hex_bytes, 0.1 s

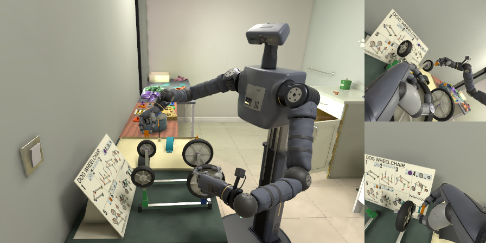R -173 462 1103, 2 84 -54, -100 0 -4, 8, tips 16 31 124, 16 63 125, 7 45 63, -10 43 56, -22 42 51. L 99 479 797, 2 -1 100, 100 -1 -2, 19, tips 17 -23 106, 17 -70 108, 6 -44 75, -10 -41 66, -22 -39 60. Base. Camera 1523, 0 35 94, 100 -1 0

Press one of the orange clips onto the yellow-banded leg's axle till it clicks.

8047FB8127FB8137FFFFF800800800800800800800800800800800800800800800800800800800800800CC5800800800800800800800800800800800800800800800800800800
